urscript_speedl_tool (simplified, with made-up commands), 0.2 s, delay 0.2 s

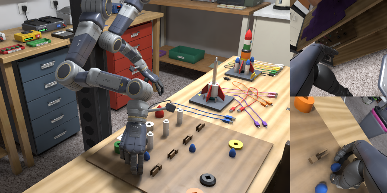R -25 605 714, -1 100 0, -15 0 -99, 32, tips 15 23 125, 23 70 125, 6 70 126, -10 40 66, -21 39 59. L 31 778 1595, 0 100 0, -92 0 40, 96, tips 15 12 123, 21 -106 124, 4 -106 125, -13 -107 122, -28 -104 102. Base. Camera 1428, -1 45 89, 100 1 0

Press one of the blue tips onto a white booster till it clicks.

right: speedl(in_tool([0.000, 0.000, 0.000, 0.00, 0.00, -0.02]), a=5)
right: rq_move(219)
right: set_thumb([0.000, 0.057, 0.000])
right: set_index([0.000, -0.056, 0.000])
right: set_middle([0.000, -0.053, 0.000])
right: set_ring([0.000, 0.000, 0.000])
right: set_little([0.000, 0.000, 0.000])
left: speedl(in_tool([0.000, 0.000, 0.000, 0.00, 0.00, 0.00]), a=5)
left: rq_move(0)
left: set_thumb([0.000, 0.000, 0.000])
left: set_index([0.000, 0.000, 0.000])
left: set_middle([0.000, 0.000, 0.000])
left: set_ring([0.000, 0.000, 0.000])
left: set_little([0.000, 0.000, 0.000])
set_base([0.000, 0.000, 0.00])
